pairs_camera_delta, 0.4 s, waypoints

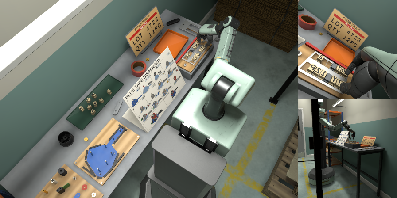R 347 -358 1691, 1 48 88, -77 -55 31, 14, tips 19 33 149, 20 80 150, 8 53 88, -14 48 79. Base. Camera 2296, -2 -50 -87

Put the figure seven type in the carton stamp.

position x=-28 y=-64 z=-121 rotation rx=-0.1 ry=+1.2 rz=+2.7 grip=-1 thumb thumb_x=+0 thumb_y=+0 thumb_z=+0 index index_x=+0 index_y=+0 index_z=+0 middle middle_x=+0 middle_y=+0 middle_z=+0 ring ring_x=+0 ring_y=+0 ring_z=+0
